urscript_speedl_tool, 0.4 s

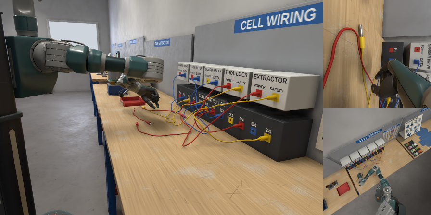R -30 300 1159, 58 70 -41, 57 0 82, 7, tips 15 31 124, 15 63 125, 6 43 74, -10 40 66, -21 39 60. Base. Camera 339, 0 25 97, 100 -1 0

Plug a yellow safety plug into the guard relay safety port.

speedl(in_tool([0.025, 0.000, 0.028, 0.00, 0.00, 0.00]), a=5)
rq_move(232)
set_thumb([0.000, 0.000, 0.000])
set_index([0.000, 0.000, 0.000])
set_middle([0.000, 0.000, 0.000])
set_ring([0.000, 0.000, 0.000])
set_little([0.000, 0.000, 0.000])
set_base([0.000, 0.000, 0.000])
